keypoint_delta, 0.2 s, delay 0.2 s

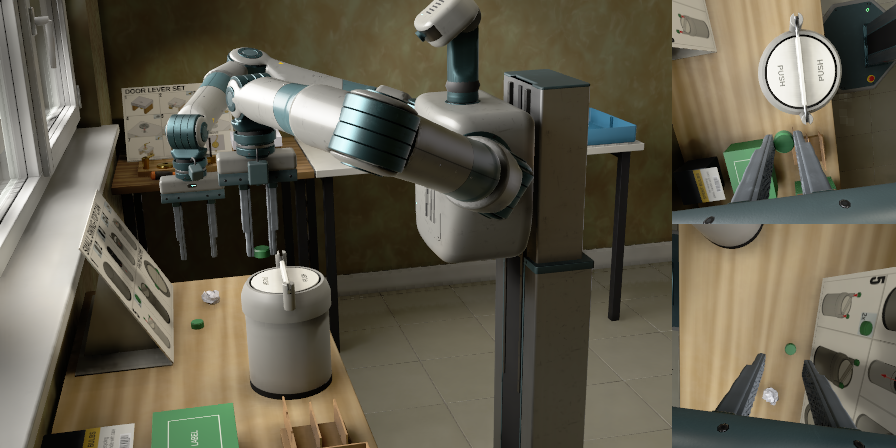R -315 623 1745, 1 100 0, -99 1 -15, 52. L -147 499 1410, -1 100 0, 99 1 16, 27. Base. Camera 804, -1 31 95, 100 4 0

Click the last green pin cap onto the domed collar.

R478565528498500501498500501 L539499511477499497531500506 B500500500
